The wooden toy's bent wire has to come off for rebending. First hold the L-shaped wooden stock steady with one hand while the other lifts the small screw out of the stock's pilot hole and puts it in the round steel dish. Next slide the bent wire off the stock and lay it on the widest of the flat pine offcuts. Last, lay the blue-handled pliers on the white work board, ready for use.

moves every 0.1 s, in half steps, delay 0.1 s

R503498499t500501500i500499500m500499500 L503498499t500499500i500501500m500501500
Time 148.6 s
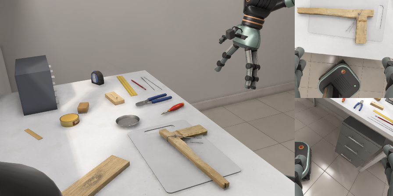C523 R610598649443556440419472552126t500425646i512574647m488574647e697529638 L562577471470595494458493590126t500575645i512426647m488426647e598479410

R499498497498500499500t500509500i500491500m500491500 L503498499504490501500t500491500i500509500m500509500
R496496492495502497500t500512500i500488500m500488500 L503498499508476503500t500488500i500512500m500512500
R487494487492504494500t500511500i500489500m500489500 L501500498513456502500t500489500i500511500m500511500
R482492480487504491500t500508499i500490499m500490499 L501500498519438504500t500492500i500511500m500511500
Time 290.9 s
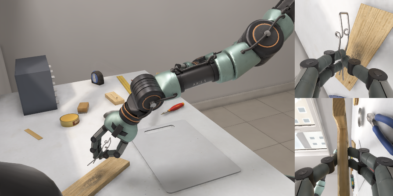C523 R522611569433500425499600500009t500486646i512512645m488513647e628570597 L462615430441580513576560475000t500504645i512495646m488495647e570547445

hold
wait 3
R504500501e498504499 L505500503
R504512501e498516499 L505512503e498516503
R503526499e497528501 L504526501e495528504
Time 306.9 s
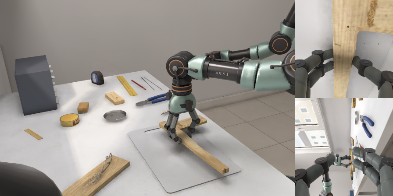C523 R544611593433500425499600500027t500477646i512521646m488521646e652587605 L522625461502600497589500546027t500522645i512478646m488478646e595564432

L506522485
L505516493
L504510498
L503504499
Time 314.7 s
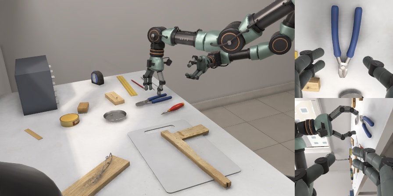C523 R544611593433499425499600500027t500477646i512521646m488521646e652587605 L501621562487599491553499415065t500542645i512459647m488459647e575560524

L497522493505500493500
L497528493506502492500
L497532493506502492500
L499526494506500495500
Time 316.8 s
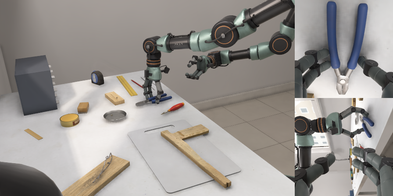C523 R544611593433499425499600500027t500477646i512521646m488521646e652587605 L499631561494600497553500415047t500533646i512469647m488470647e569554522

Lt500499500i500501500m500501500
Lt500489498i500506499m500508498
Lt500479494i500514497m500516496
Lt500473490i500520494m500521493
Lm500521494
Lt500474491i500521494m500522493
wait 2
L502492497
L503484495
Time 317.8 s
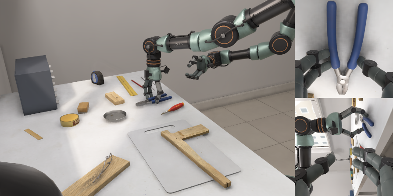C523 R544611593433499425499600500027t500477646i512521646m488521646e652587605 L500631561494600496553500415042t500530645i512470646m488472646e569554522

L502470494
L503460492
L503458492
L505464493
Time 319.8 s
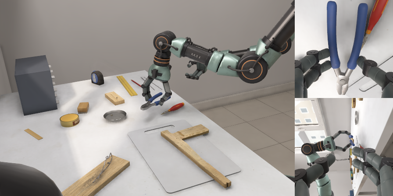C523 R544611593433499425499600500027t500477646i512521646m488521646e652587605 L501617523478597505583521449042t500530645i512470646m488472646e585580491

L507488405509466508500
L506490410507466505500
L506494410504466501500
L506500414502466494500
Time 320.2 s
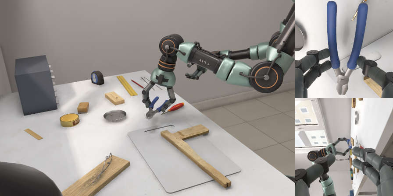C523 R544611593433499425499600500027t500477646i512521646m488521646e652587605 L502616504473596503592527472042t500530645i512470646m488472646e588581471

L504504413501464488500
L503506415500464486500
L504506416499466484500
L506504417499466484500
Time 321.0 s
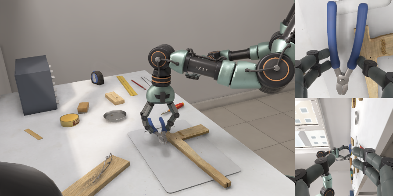C523 R544611593433500425499600500027t500477646i512521646m488521646e652587605 L503620468495600494597506521042t500530645i512470646m488472646e583569450

L505516429500472490500
L505522440498480492500
L504526455499488494500
L504526473499494497500
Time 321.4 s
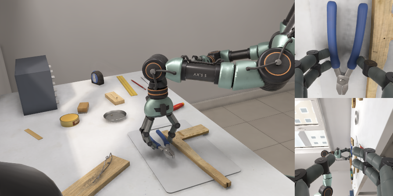C523 R544611593433500425499600500027t500477646i512521646m488521646e652587605 L504625455503600494593500536042t500530645i512470646m488472646e581566446

L503524485
L502518497
L503512499
hold
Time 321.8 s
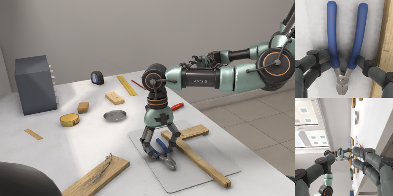C523 R544611593433500425499600500027t500477646i512521646m488521646e652587605 L504630453503600494593499537042t500530645i512470646m488472646e581567447

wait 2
L503500499t500481494i500516496m500516496
Lt500493499i500505499m500506499
Lt500501500i500499500m500499500
Lt500502500i500498500m500498500
Lt500503500i500497500m500497500
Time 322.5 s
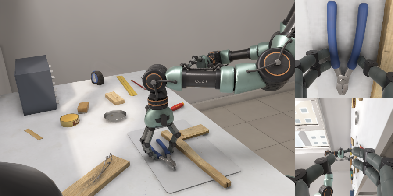C523 R544611593433499425499600500027t500477646i512521646m488521646e652587605 L504630453503600493593500537046t500533645i512468646m488470646e581567447

Lt500503500i500496500m500496500
Lt500507500i500491500m500491500
Li500490501m500493500
Li500490501
Li500492501
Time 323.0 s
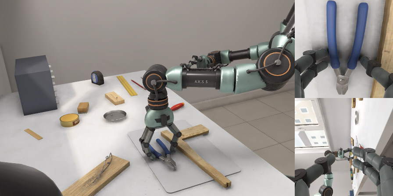C523 R544611593433499425499600500027t500477646i512521646m488521646e652587605 L504630453503600493593500537059t500539645i512463646m488463646e581567447

Li500493501
L502498501
L502494501
L502482501500500500500i500497500
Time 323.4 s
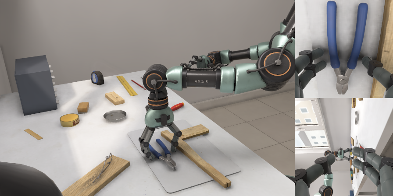C523 R544611593433499425499600500027t500477646i512521646m488521646e652587605 L504630453503600493593500537063t500540645i512457647m488462646e581567447

L503466502501500503500i500501500
L510448510500500507500i500505500
L518434520500500514500i500506500
L526424530500500524500
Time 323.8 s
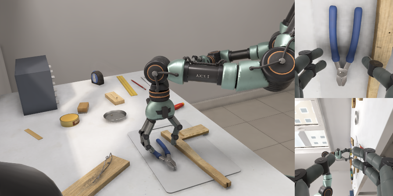C523 R544611593433499425499600500027t500477646i512521646m488521646e652587605 L505620455497600493593505537062t500540645i512459647m488462646e585564441

L533422537501500530500
L538424543502502533500
L537426545501502534500
L532438541503502531500
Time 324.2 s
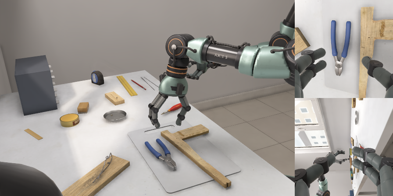C523 R544611593433499425499600500027t500477646i512521646m488521646e652587605 L511605463474596493589527536061t500540645i512461647m488462646e593551423

L528450534503502524500
L516472519504500512500
L507488507502500504500
hold
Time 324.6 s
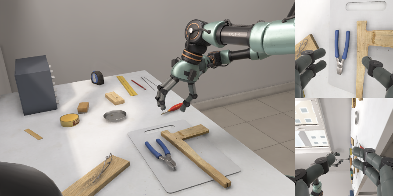C523 R544611593433499425499600500027t500477646i512521646m488521646e652587605 L515598468463593495586536536061t500540645i512461647m488462646e593536416

hold
hold
hold
hold
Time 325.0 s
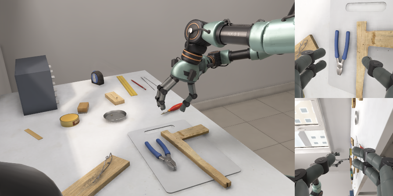C523 R544611593433500425499600500027t500477646i512521646m488521646e652587605 L515598468463593495586536536061t500540645i512461647m488462646e593536416

hold
hold
hold
hold
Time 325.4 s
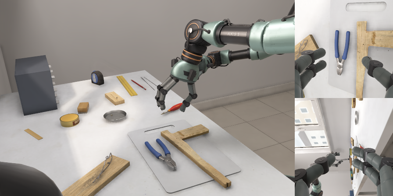C523 R544611593433500425499600500027t500477646i512521646m488521646e652587605 L514598468463593495586536536061t500540645i512461647m488462646e593536416

hold
hold
hold
hold
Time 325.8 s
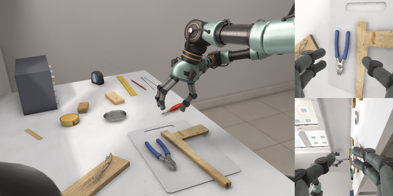C523 R544611593433500425499600500027t500477646i512521646m488521646e652587605 L514598468463593495586536536061t500540645i512461647m488462646e593536416

done
